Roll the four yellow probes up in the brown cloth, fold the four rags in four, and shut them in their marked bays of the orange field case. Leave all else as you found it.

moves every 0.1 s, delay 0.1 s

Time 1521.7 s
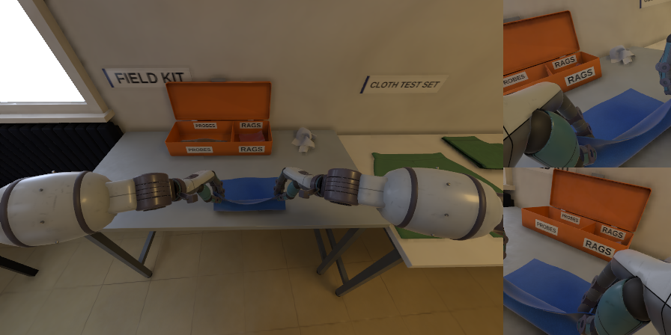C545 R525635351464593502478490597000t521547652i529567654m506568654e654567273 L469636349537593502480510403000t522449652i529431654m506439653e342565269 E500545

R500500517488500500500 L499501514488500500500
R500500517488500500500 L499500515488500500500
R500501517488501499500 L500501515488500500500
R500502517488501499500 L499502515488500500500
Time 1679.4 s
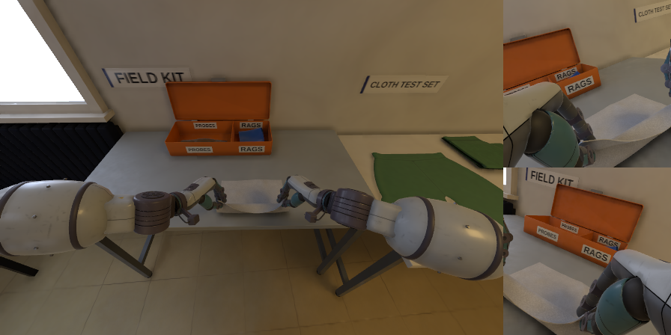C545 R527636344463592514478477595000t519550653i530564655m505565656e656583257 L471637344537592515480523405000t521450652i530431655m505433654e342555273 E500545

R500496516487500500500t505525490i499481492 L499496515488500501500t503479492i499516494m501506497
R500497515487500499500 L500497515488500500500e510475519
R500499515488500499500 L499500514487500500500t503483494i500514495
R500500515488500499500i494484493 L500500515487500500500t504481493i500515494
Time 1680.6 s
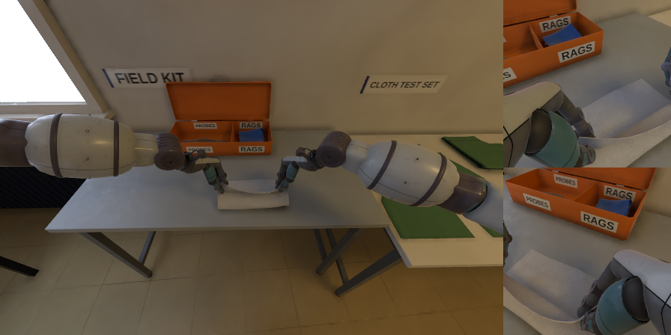C545 R527636360464587465478528593000t519551653i532563655m506566656e644579282 L470637360537587466480472406000t521449652i531431655m506434654e357535295 E500545

R501506514488500500500t503513496i495492497m500493497 L500505514488500500500t502490497i499509497m500503499
R500506514489500499500t504511497 L500507513488500500500t502492498i500508498m500502499
R500507514489500499500 L499508513488500500500i500509497
R499508513488500500500t504514495i498490496 L499508513488500500500m500503498
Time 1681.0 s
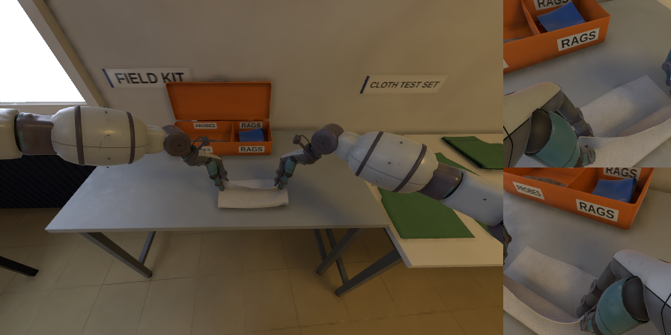C545 R527638366464580451478544587000t518551653i531563655m505565656e637580289 L470639365537579452480456412000t521449653i530431655m506433655e362537301 E500545

R500511512488500500500t504513496 L500510513488500500500t502491497m500504498
R500511513488500499500 L500511514488500500500e519512516
R501512513490500499500 L500511513490500500500
R500510512491500500500t505514496i499489496 L500510512491500500500
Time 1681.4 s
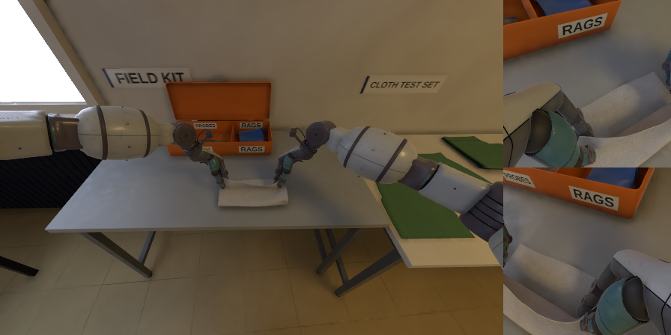C545 R527641370464570438478558578000t518551653i530564655m505565656e629582296 L470643370537570439480442421000t521449653i530431655m505434654e369543307 E500545

R500509508494500500500t504513496i499490496 L500509508493500500500
R500506506496500499500 L500506505496500500500
R500503503 L500502503
hold
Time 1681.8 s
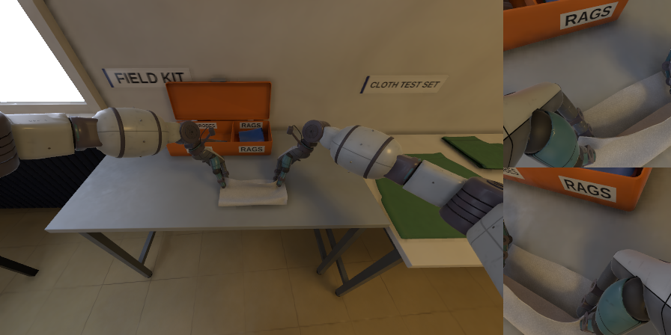C545 R527645373464563431478566572000t518551653i530564655m505565656e623584300 L470646373538563432479434428000t521449653i530431655m505434654e375547311 E500545

hold
hold
hold
hold
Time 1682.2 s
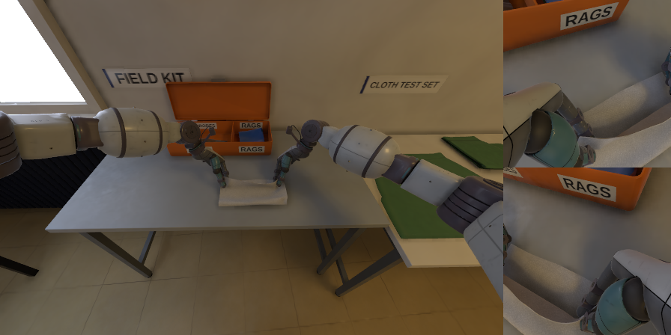C545 R527645374465563431478566572000t518551653i530564655m505565656e623584301 L470646374538563432479434428000t521449653i530431655m505434654e375547312 E500545

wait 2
R500500501 L499500501
R500500502 L499501502
R500500503 L499501503499500500500
R500500503 L500501503
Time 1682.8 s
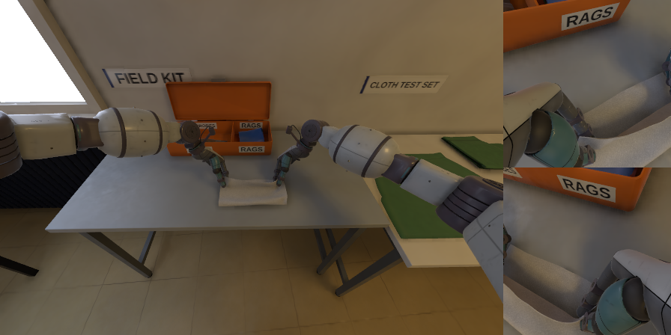C545 R527645374465563431478566572000t518551653i530564655m505565656e623584301 L470646374538563432479434428000t521449653i530431655m505434654e375547312 E500545

R501501503 L500500504
R501501503 L500500503
R500500503 L499500503
R500500503 L499501502
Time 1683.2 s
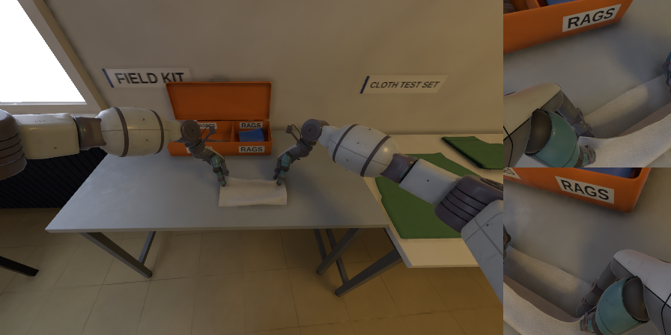C545 R527645376464563431478566572000t518551653i530564655m505565656e622584302 L470646375538562432479434428000t521449653i530431655m505434654e376548312 E500545

L500501502
hold
hold
hold
hold
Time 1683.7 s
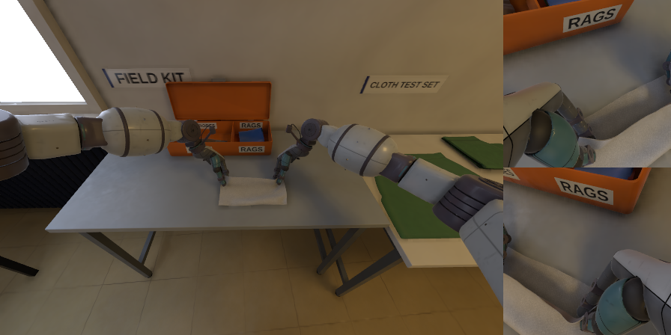C545 R527645376464563431478566572000t518551653i530564655m505565656e621584302 L470647376538562432479434428000t521449653i530431655m505434654e377548313 E500545

Rt504510497i500492497m501495497 L499499500t501493498i499507498m501502499
R500499500t504503499i500499499m501500498 Lt501499499i499503498m501499499
Rt503496499i500507500m501504498 Lt501504500i500499499m500496500
Rt503494500i499507500m500505499 Lt501505500i500498499m500496500
Rt503494500i500505499m500505499 Lt500506501i500497500
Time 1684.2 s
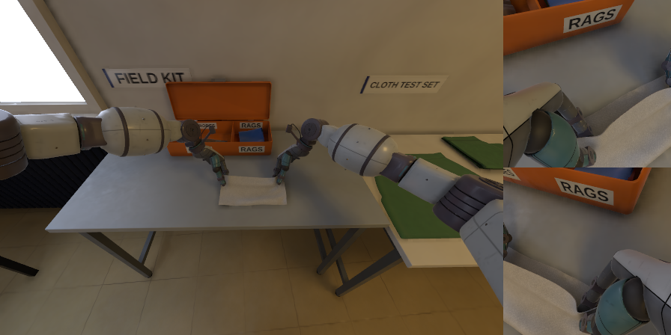C545 R527645376465563431478566572000t520549653i530568655m506568654e622584302 L469646376538563432480434428000t521452653i530431654m506431654e376548313 E500545

Ri500502499m500502500 Lt500503501
Rt500499500
Rt500499500i500501500m500501500 Lt500501500m500499500
Rt500498500i500502500m500503500 Lt500502500i500498500m500497500
L500499500
hold
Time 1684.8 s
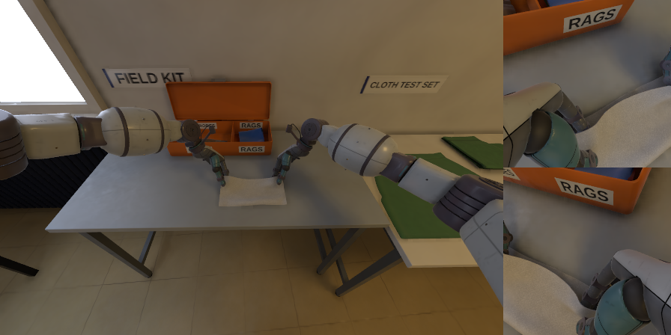C545 R527645376465563431478566572009t522544653i530573654m506573654e622584302 L469646376538562432480434428008t521457653i530428654m506428654e376548313 E500545

R500499500t500499500i500501500
Rt500497500i500503500m500503500 Lt500503500i500497500m500497500
hold
Rm500502500
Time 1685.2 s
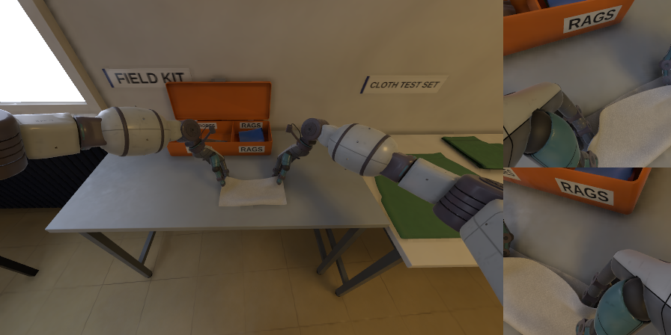C545 R527645376465563431478566572013t522541653i530575654m506575654e622584302 L469646376538563432480434428012t521458653i530426654m506425654e376548312 E500545

Rt500499500
R500499500t500497500i500503500m500503500 L500499500t500503500i500497500m500497500
hold
Rt500497500
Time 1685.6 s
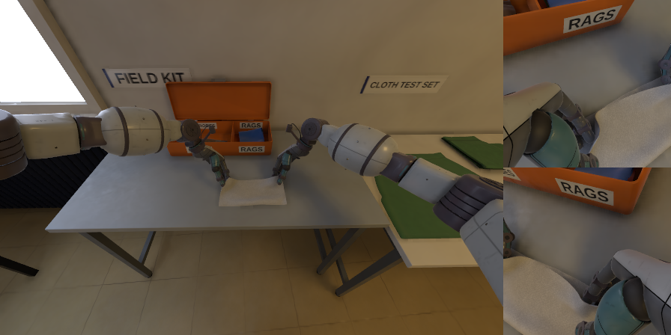C545 R527645376465563431478566572020t521538653i530578654m506579654e622584302 L469646376538562432480434428019t521462653i530422654m506422654e376548312 E500545

hold
Li500499500
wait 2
R500500502 L500499502
R500499503i500501500 L500499504t501501500m500499500
R501498506 L500499506
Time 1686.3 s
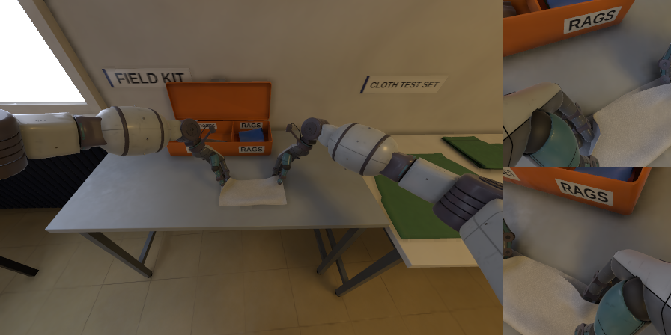C545 R527645377465563431478566572023t521536653i530579654m506580654e621584302 L469646377538563432480434428022t521463653i530420654m506421654e376548313 E500545

R501498508t500499500m500501500e496496505 L500499508t500501500
R501498511e495495507 L499497510
R501497513i500501500 L499496512t500501500i500499500m500499500e507497505
R502496513 L498495513
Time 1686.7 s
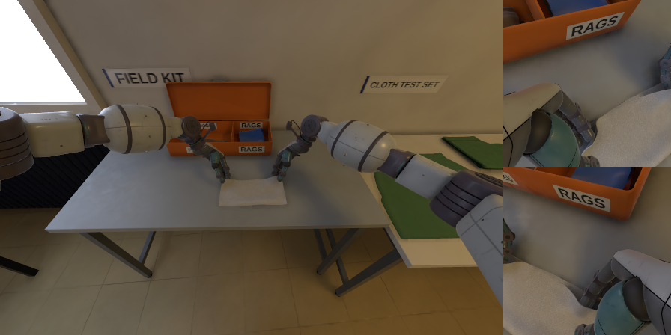C545 R527644380465563431478566572024t521535653i530580654m506581654e620582304 L469645380538562432480434428024t521464653i530420654m506420654e378548314 E500545

R502494513t500499500m500501500 L499494513t500501500i500499500m500499500
R502495512 L499495512
R501495512t500499500i500501500m500501500 L499495512t500501500i500499500m500499500
R502493512 L498493513
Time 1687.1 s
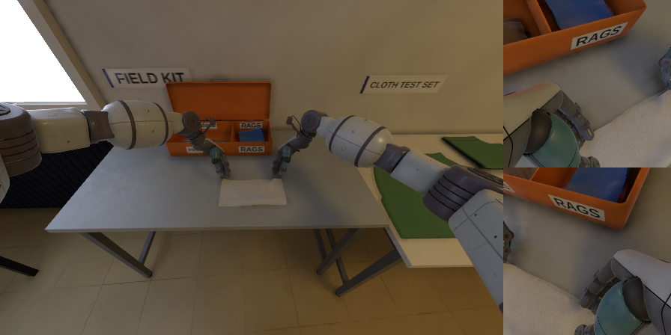C545 R528642385464563431478566572026t521535653i530581654m506582654e617581307 L469643385538562432479434428026t521465653i530419654m506419654e381548316 E500545

R502493512t500499500i500501500m500501500 L498494512t500501500i500499500m500499500
R502493512 L498494511t500501500i500499500
R501493512t500499500i500501500m500501500 L498493511t500501500i500499500m500499500
R502494510 L498494510
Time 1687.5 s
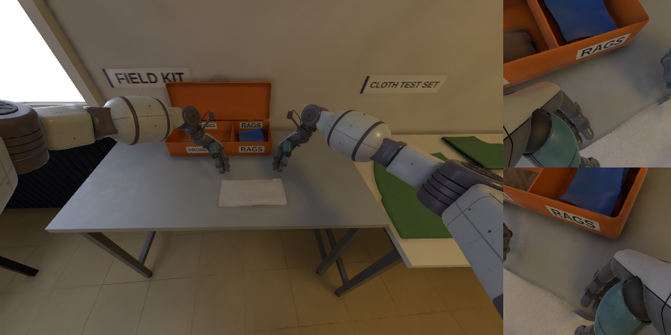C545 R529638391464563431478566572028t521534653i530582654m506583654e613579310 L468640390538562432479434428028t521466653i530418654m506417654e384548317 E500545

R501495508 L498494509
R501497506 L499496506
R500497504 L500497504
L500499502
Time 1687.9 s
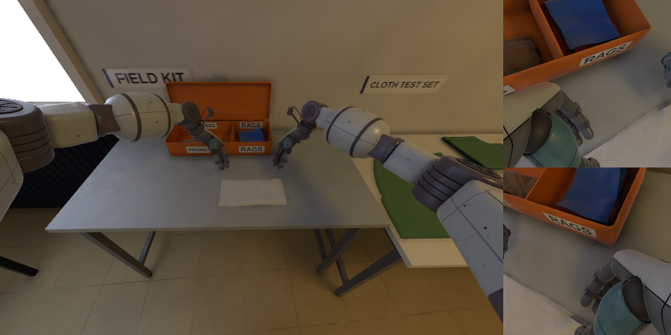C545 R529637393464563431478566572029t521533653i530583654m506583654e611579312 L467638393538562432480434428029t521467653i530417654m506417654e385548318 E500545

R501499501
hold
hold
R499500499t501499500 L501500498501502500500t500501500i500499500e501496501
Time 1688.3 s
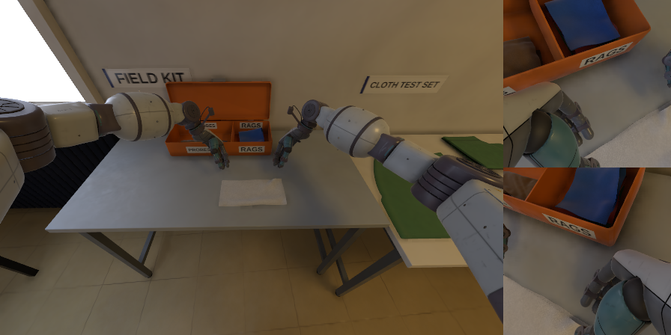C545 R529637394465563431478566572029t521533653i530583654m506583654e611578312 L467638394538562432480434428029t521467653i530417654m506417654e386548318 E500545

R499500497502500499500i500501500m500501500 L501500497502505500500m500499500
R498500495503500497500t500499500 L502499494504508500500
R498499492504500496500t500499500i500501500m500501500 L503499491505510500500t500501500i500499500m500499500
R497498490505499496500t500499500i500501500m500501500 L504498489507513500500
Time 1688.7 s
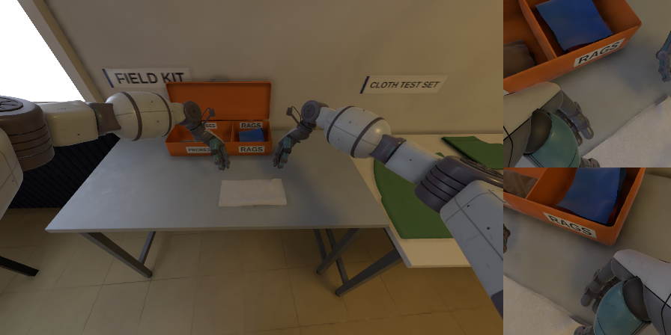C545 R529637393466566433480565574031t521532653i530584654m506584655e612578311 L468638392532565431474436428031t521467653i530416654m506416655e386547318 E500545

R498498490506499495500t500498500i500501500m500501500 L504498487508515500500t501502500i500499500m500499500
R497499489506499495500m500501500 L504499486508516500500
R496499488506499495500i500502500m500502500 L504499486507517499500i500499500m500499500e497495498
R497499488506499495500t500499500m500501500 L504499486507517499500t500501500
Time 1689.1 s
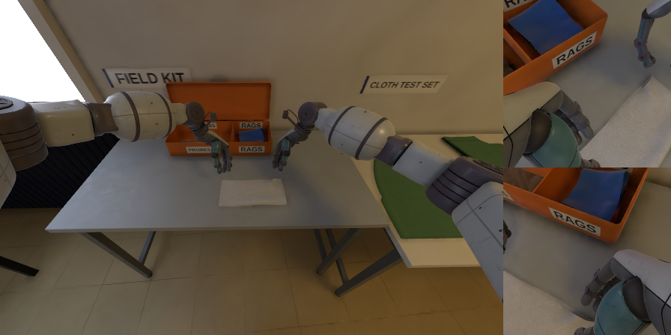C545 R528637389472574438483559579034t521531653i530585654m506585655e617577309 L469638387517573434459444428033t522469653i530415654m506415655e384546317 E500545

R497498489506499495500t500499500m500501500e511492495 L505498487508517500500i500499500m500499500
R497499488506499495500 L505499486508516500500m500499500
R497499488506500495500t500498500i500501500m500501500 L504499485508516500500t500501500i500499500m500499500
R497498489506500495500m500501500 L504499485508516499500m500499500
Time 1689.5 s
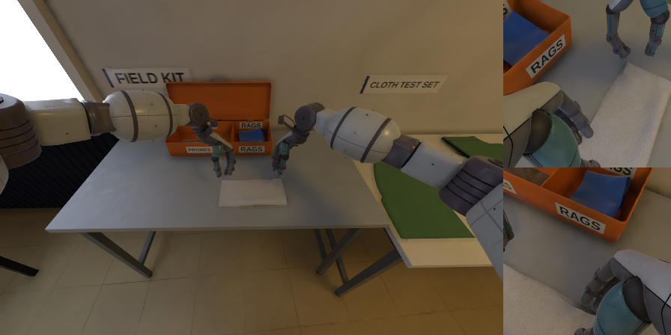C545 R527636384478581445487553584036t521530653i530586654m506586655e621574307 L470637381502580440442452434035t522470653i530414654m506414655e382544317 E500545

R496499489506499495500i500501500m500502500 L504499485507517499500t500501500i500499500m500499500
R497499489506499495500 L504499485507516500500t500501500i500499500m500499500e496496498
R497499489506499495500t500499500i500501500 L504499486508516500500t500501500i500499500m500499500e496494498
R497499488506499495500 L504499486508516500500t500502500i500499500m500499500e495495497
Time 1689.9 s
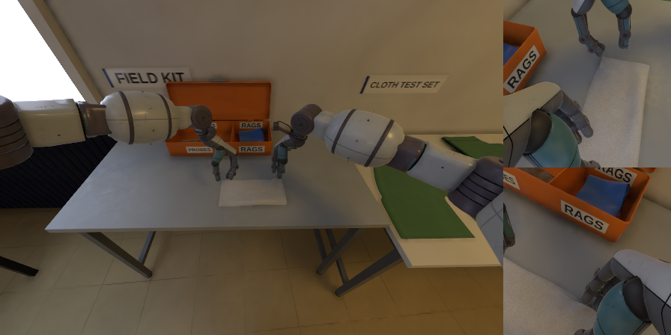C545 R526636379485587454490545589039t521529653i530588654m506588655e625572304 L471637375488587452426460446037t521471653i530413654m506413655e379542315 E500545

R496499488506499495500t500498500i500502500m500501500 L504499485507517500500e496497497
R496500488505499494500 L504500484507517500500i500499500m500499500e495497496
R497499489505499494500t500498500m500502500 L504499484508516499500t500501500i500499500m500499500e494497496
R497501488506499494500m500501500 L503499485508516499500t500501500i500499500m500499500e493497495
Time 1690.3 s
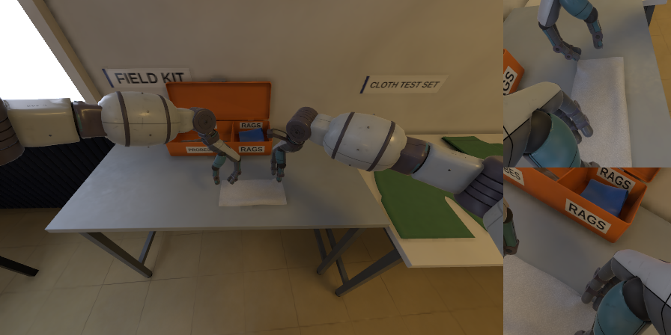C545 R525636376492591460492539592042t521527653i530589654m505589655e626572304 L472637370479591464416465459040t521472653i530412654m506412655e378542314 E500545

R497502488506499495500i500501500m500501500 L502500484507516500500i500499500m500499500e494498496
R497503489506499495500 L503498485507516500500t500501500i500499500m500499500e495497496
R497508490505499495500 L503500484507516500500t500501500e495498496
R498511493504500497500 L503499485508517499500t500502500i500499500m500499500e495498496
